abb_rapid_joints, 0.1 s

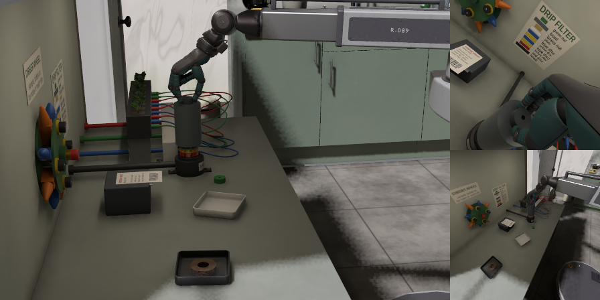R joints 16 91 177 10 -56 -17, 792 -174 1021, 0 0 -100, 100 -4 0, 24, tips 15 26 122, 24 65 123, 6 66 123, -8 29 64, -17 31 56. Torso joints 705. Camera 906 1580 1486, -12 -94 -33, -99 13 -2
MoveAbsJ [16.4,91.4,177.2,10.4,-55.5,-17.4], vmax, fine, tool0;
g_MoveTo 24.2;
Set_thumb [14.7,26.4,121.6];
Set_index [24.3,65.0,122.7];
Set_middle [6.2,66.1,122.8];
Set_ring [-8.0,28.5,63.8];
Set_little [-17.0,30.7,55.9];
Set_torso [705.2];

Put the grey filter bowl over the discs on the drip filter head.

MoveAbsJ [16.4,91.2,176.7,10.5,-55.4,-17.4], vmax, fine, tool0;
g_MoveTo 9.6;
Set_thumb [16.6,52.3,111.6];
Set_index [21.9,51.8,118.8];
Set_middle [5.6,51.2,116.7];
Set_ring [-8.1,28.5,62.8];
Set_little [-16.3,30.6,56.6];
